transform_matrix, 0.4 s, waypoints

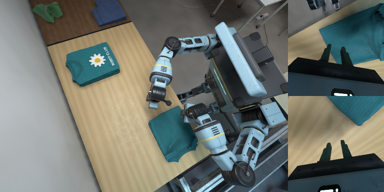R 557 -10 146, -3 -5 -100, 40 91 -5, 31. L 379 119 146, -4 -8 -100, 41 91 -9, 31. Base. Camera 773 195 1005, -20 -29 -94, -96 26 12
right matrix: -0.915 0.402 -0.027 0.557 0.403 0.914 -0.047 -0.010 0.006 -0.053 -0.999 0.146; gripper: 0.031
left matrix: -0.913 0.405 -0.037 0.379 0.407 0.910 -0.083 0.119 0.000 -0.091 -0.996 0.146; gripper: 0.031
base: 0.000 0.000 0.000

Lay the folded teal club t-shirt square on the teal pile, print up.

right matrix: -0.970 0.242 -0.017 0.522 0.242 0.970 -0.018 -0.073 0.012 -0.021 -1.000 0.145; gripper: 0.036
left matrix: -0.969 0.246 -0.016 0.410 0.246 0.968 -0.043 0.173 0.005 -0.045 -0.999 0.145; gripper: 0.035
